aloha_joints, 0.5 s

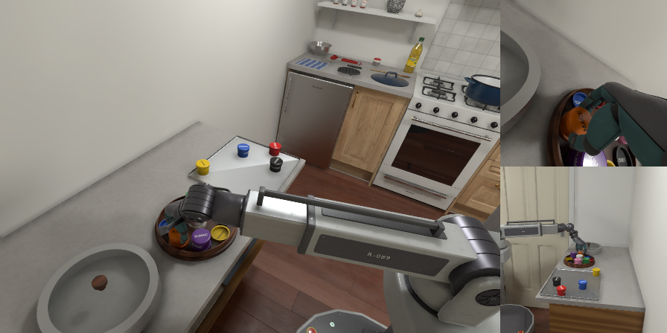R joints 1 92 111 -27 -66 49, 729 -79 920, 0 0 -100, 71 -71 0, 47, tips 16 15 122, 24 76 123, 6 77 123, -8 28 64, -17 31 56. Torso joints 601. Camera 508 419 1565, 5 -80 -60, -99 -13 9
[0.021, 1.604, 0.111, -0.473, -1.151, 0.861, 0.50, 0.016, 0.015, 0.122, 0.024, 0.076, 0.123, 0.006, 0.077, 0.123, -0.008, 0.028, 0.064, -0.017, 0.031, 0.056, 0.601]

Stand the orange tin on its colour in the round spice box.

[0.021, 1.602, 0.110, -0.473, -1.151, 0.862, 0.56, 0.016, 0.012, 0.122, 0.024, 0.079, 0.123, 0.006, 0.080, 0.123, -0.008, 0.028, 0.065, -0.017, 0.031, 0.057, 0.600]
